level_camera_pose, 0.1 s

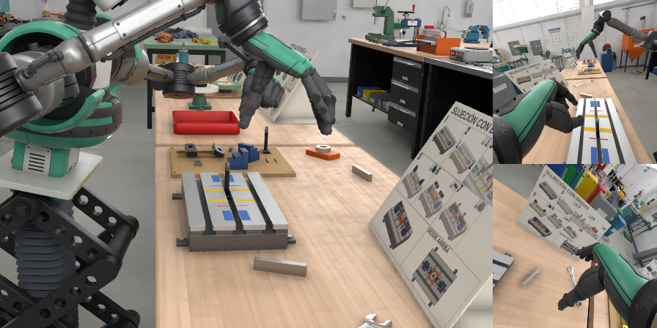R 62 179 860, 0 100 1, 100 0 1, 96, tips 15 -12 123, 21 106 124, 4 106 125, -13 107 122, -28 104 102. L 13 242 1275, -30 74 -60, -51 41 76, 13, tips 15 -27 124, 15 -67 126, 7 -43 74, -10 -40 66, -21 -39 60. Base. Camera 437, 1 27 96, 100 -4 0
R516545465500600501600500501096t500500500i500500500m500500500r500500500l500500500 L503561569470574440449541576013t500500500i500500500m500500500r500500500l500500500 B500500500

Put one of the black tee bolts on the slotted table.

L500561562467581451460534585013t500501500
